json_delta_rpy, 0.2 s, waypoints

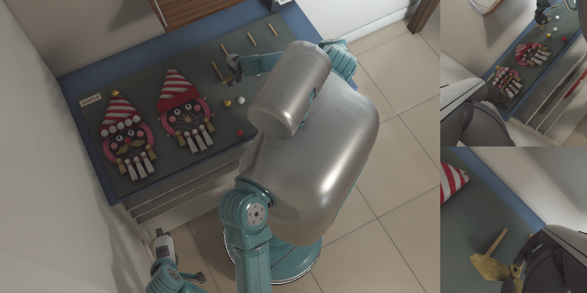R 422 -306 51, 0 -1 -100, 86 -51 0, 12, tips 17 27 107, 17 65 108, 6 44 65. L 179 409 281, 0 0 -100, -77 64 0, 96, tips 15 12 123, 21 -106 124, 4 -106 125. Base. Camera -78 497 1553, 23 -32 -92, -84 -55 -2

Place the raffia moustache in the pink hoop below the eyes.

{"right": {"position": {"x": 13.2, "y": 55.9, "z": 0.8}, "rotation": {"roll": 0.1, "pitch": 0.0, "yaw": 0.0}, "grip": 0.00, "thumb": {"thumb_x": -0.2, "thumb_y": 1.5, "thumb_z": -1.4}, "index": {"index_x": 0.0, "index_y": -3.4, "index_z": -1.1}, "middle": {"middle_x": 0.0, "middle_y": 0.0, "middle_z": -0.1}}, "left": {"position": {"x": 0.1, "y": 0.0, "z": 0.0}}}
